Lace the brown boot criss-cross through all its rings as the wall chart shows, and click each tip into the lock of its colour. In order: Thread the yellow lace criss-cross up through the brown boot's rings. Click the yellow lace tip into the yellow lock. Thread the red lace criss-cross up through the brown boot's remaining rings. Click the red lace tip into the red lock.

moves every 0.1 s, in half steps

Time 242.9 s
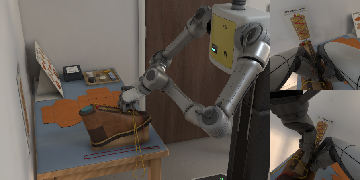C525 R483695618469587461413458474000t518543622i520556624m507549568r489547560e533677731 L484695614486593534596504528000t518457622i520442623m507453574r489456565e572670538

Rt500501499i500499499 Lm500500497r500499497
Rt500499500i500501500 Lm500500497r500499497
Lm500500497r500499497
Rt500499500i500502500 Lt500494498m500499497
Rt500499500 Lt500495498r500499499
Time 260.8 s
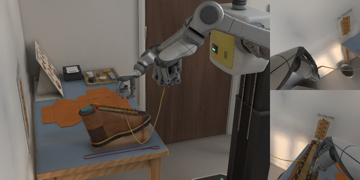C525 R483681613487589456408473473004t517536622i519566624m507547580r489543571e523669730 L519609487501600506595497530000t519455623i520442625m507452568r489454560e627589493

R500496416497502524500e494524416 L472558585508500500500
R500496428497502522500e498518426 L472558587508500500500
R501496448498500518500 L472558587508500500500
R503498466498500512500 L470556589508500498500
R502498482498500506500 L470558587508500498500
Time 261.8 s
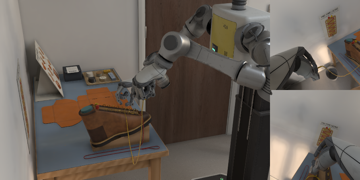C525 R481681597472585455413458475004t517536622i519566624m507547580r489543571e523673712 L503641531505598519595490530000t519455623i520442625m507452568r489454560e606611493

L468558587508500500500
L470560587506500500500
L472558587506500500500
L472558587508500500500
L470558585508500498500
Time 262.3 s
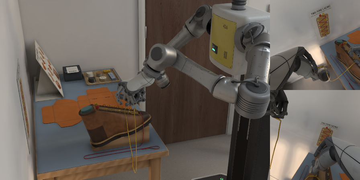C525 R481681597472585455413458475004t517536622i519566624m507547580r489543571e523673712 L495658554506596526595486529000t519455623i520442625m507452568r489454560e591626500

L470560585506500498500
L470558585506500500500e443550542
L470558585506500500500
L472558585508500500500
L472558585508500500500
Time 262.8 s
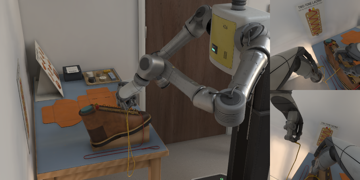C525 R481681597472585455413458475004t517536622i519566624m507547580r489543571e523674712 L487674576508595532594483528000t519455623i520442625m507452568r489454560e577640511

L474554579506498500500
L476548571504498500500
L483536554504500500500
L489524538
L495512520502500502500
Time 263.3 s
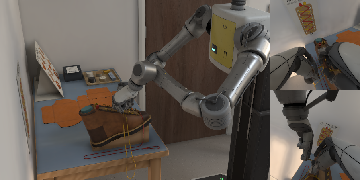C525 R481681598472585455413458475004t517536622i519566624m507547580r489543571e523674712 L482684590509593535594481528000t519455623i520442625m507452568r489454560e569650522

hold
hold
hold
Lt502490495i501510494
hold
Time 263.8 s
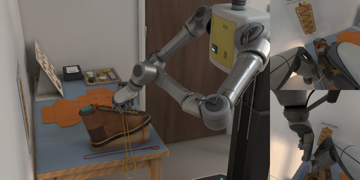C525 R481681597472585455413458475004t517536622i519566624m507547580r489543571e523674712 L482684591508593535594481528000t519455623i519442625m507452568r489454560e568651523

L502498498
hold
hold
hold
R498508496500498500500
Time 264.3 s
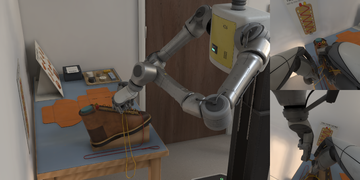C525 R481681597472585455413458475004t517536622i519566624m507547580r489543571e523674712 L482684590508593535594481528000t519455623i519442624m507452568r489454560e569650522

R496516492500496500500
R494520490500494500500
R496516492
R498510496
hold
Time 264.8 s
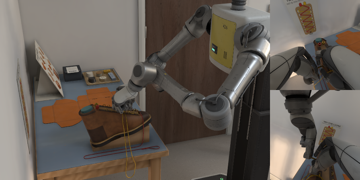C525 R480685595474585454414458472004t517536622i519566624m507547580r489543571e523674711 L482684590508593535594481528000t519455623i519442624m507452568r489454560e569650522

R502498502
hold
Rt500502500i500498500
Rt501505500i500495500
Rt501505500i500495500 L502498502
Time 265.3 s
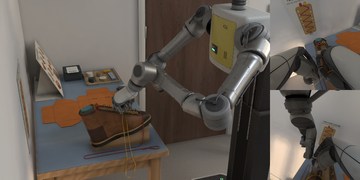C525 R480685595474585454414458472000t518539623i519563624m507547580r489543571e523674711 L482684590508593535594481528000t519455623i519442624m507452568r489454560e569650522

Rt501505500i501494500
Rt501505500i501494500
Rt501505500i501494500
Rt500503498i500497497m499500499
Rt500507496i501494495m500500497r500500497
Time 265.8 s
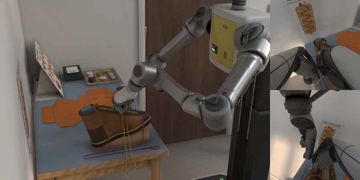C525 R480685595474585454414458472000t518543623i519559625m507547580r489543571e523674711 L482684590508593535594481528000t519455623i519442624m507452568r489454560e569651522

Rt500507496i501493495m500500496
Rt500504499i500497499r500500497
Rm500500497r500500497
Rt500505498m500500497r500500497
Rt500504498m500500497r500501498
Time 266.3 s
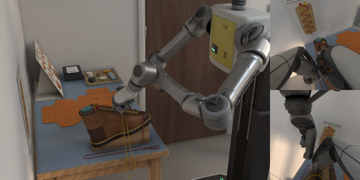C525 R480685595474585454414458472000t518543622i519558623m507547574r489543566e523674711 L482684590508593535594481528000t519455623i519442624m507452568r489454560e569651522

Lt502492496i502507496
Lt501497499i501503499
Lt500501500i499500500
Li499499500
Lt500501500
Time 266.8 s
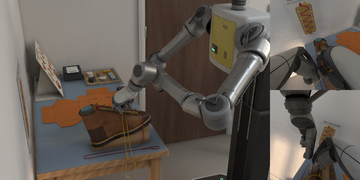C525 R480685595474585454414458472000t518543622i519558623m507547573r489544565e523674711 L482684590508593535594481528000t518456623i519441625m507452568r489454560e569651522

Rt501506498i501496498m500501499r500501499 Lt500501500i500498500
Rt501507497i501495497 Lt500503500i500497500
Rt500508497i501494497m500501498r500501498 Lt499507499i499494499m500500502r500502505
Rt501509496i501493497m500500498r500501498 Lt499507499m500502508r500503507
Rt501509496m500500497r500501498 Lm500501509r500502508
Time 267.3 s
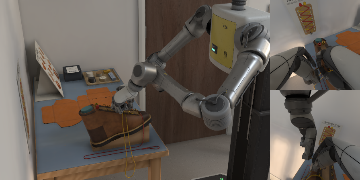C525 R480685595474585454414458472000t519544622i519557623m507548571r489546563e523674711 L482684590508593535594481528003t517463622i518435624m507453573r489456566e569651522

Rt501510496i502492496r500501498 Li500499500m500501508r500501506
Rt501510496m500501498 Lm500500502r500500504
Lm500500502
Rt500508496i500493497r500500499 Lm500500502r500500501
R502498504t500505498i499496499m500500499 L502496502
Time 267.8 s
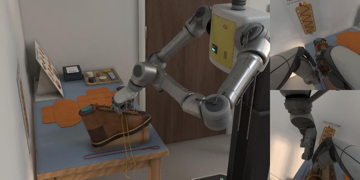C525 R480685595474585454414458472000t519544622i520558623m507549568r489547561e523674711 L482684590508593535594481528004t517464622i519434624m507454579r489457571e569651522

R498498514502502496500t500504498i500497499m500499500 L500484498m500499502
R495500526506504492500m500499501r500499501e486484512 L498472500500500502500
R489500546510506486500m500499502 L493478524498500512500
R484500568512508484500 L487492552497500520500
R478500587508506488500 L482502572497500526500e483534540
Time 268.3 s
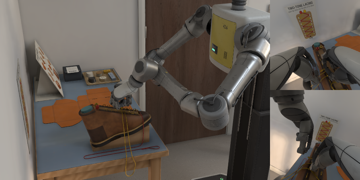C525 R477686607481590461409469474000t518543622i520557624m507548570r489546562e521671717 L479681596499594534596491528005t517464622i519434624m507453580r489457571e567651525

R473502597t500505498r500500501 L480506579497500528500e483538546
R471510601500502500500t500506497 L486520566499500524500e489540544
R473516601500502506500m500501499r500501500 L491532548500500514500
R475526597498500510500e538490591 L495534528500500506500
R474532591496500512500i501496498r500500499e546494585 L496524512
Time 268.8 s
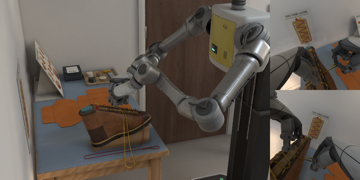C525 R469690633477589461410465475000t519544622i520558624m507548569r489546562e527667741 L475687610486593533596504528005t517464622i519434624m507453580r489457571e564660534

R478534577496500514500t501507497i501495498r500500499e550504565 L500512504500500502500
R485528550496500514500t501508496i501494497m500500499e543514539 L502504500
R504508492496500510500t501509496i501493497r500500499e516522490
R516488438t501510496i501492496e487526444
R520480417t501510496e474522429
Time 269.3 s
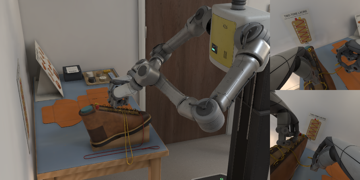C525 R468694636470586458413458476000t519544622i520558624m507549568r489546561e534671746 L474688610486593533596505528005t517464622i519434624m507453580r489457571e565661535

R518484428t501507497i501495498e476516437
R517490450t501506497i501496498
R513492466t500505498i500498499m500500501
R511498476r500500501
R507500480m500500502
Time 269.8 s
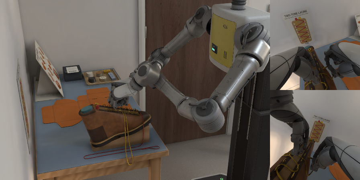C525 R471692622470586458413458476000t519544623i519558624m507548569r489546561e531674734 L474688610486593533596505528005t517464622i519434624m507453580r489457571e565661535

R506500486r500500502 L502498500
hold
hold
hold
R502496500496502498500
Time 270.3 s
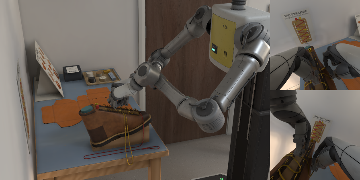C525 R471692621470586458413458476000t519544623i519558624m507548570r489546563e531675732 L474688610486593533596505528005t517464622i519434624m507453580r489457571e565661535

R502496498492502498500
R504498492492502498500 L502502502
R506498490494502498500 L500508504
R506498486 L500510504500500498500
R506498486 L500510504
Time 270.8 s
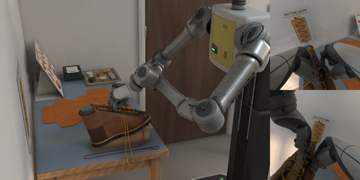C525 R472692618471584454412458480000t519544623i519558624m507548570r489546563e532677731 L474690610486593533596504528005t517464622i519434624m507453580r489457571e565662536

R506498486 L500510504
R508498486e494500488 L502508504502500500500
L502504502
hold
hold
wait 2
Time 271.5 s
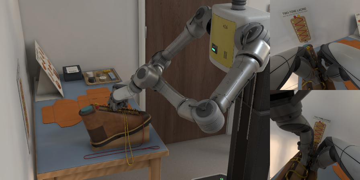C525 R473692616471584454412458480000t519544623i519558624m507548570r489546563e532677728 L474692611486593534596504528004t517464622i519435623m507453580r489457571e565663536

R502498498
hold
hold
Li499499501
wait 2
Lt500497500i500503500
Lt501495500i501504500
Li501505500
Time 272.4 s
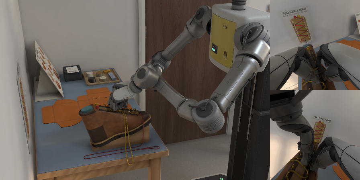C525 R473692616471584454412458480000t519544623i519558624m507548570r489546563e532678728 L474692611486593534596504528001t518462622i519438623m507453580r489457571e565663536

Lt501495500i501504500
Lt501495500i500504500
Lt501495500i500504500
Lt500499500i500501500
Lt500497499i501503498m499500498r500500499
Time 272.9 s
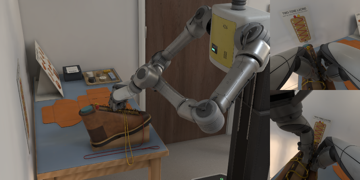C525 R473692616471584454412458480000t519544623i519558624m507548570r489546563e532678728 L474692611487593534596504528000t518456623i519442624m507453580r489457571e565663536

Lt500497498i501504497m500500496r500500497
Lt500496498i500505498
Lm500500497r500500497
Rt500502499i500499500 Lm500500497r500500497
Rt500500501i500499500 Lm500500497r500500497
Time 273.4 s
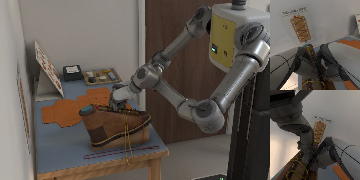C525 R473692616471584454412458480000t519544623i519558624m507548570r489546563e532678728 L474692611487593534596504528000t518456622i519443624m507453575r489457567e565663536

Rt500499500i500501500 Lt500495498m500500497r500499497
Lt500495498m500500497
Rt500496499i500504499m500500502r500499503
Rt499493500i499507500m499501504r500499505 Lt500495498m500500498r500498499
Rt499494500i499506500m499499507r500498506
